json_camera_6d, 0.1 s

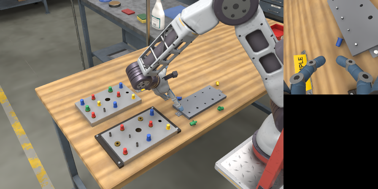R 125 -27 1100, 54 15 83, 26 91 -33, 126, tips 18 -102 130, 18 105 127, -18 17 147, -18 -18 147. Camera 757, -2 -78 -62
{"arm": {"position": [0.125, -0.027, 1.100], "rotation": [0.802, -0.397, -0.446, 0.263, 0.905, -0.333], "gripper": 0.126, "thumb": [0.018, -0.102, 0.130], "index": [0.018, 0.105, 0.127], "middle": [-0.018, 0.017, 0.147], "ring": [-0.018, -0.018, 0.147]}}

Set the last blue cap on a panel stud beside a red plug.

{"arm": {"position": [0.131, -0.030, 1.116], "rotation": [0.707, -0.420, -0.569, 0.103, 0.857, -0.504], "gripper": 0.126, "thumb": [0.018, -0.103, 0.129], "index": [0.018, 0.106, 0.126], "middle": [-0.018, 0.017, 0.147], "ring": [-0.018, -0.018, 0.147]}}
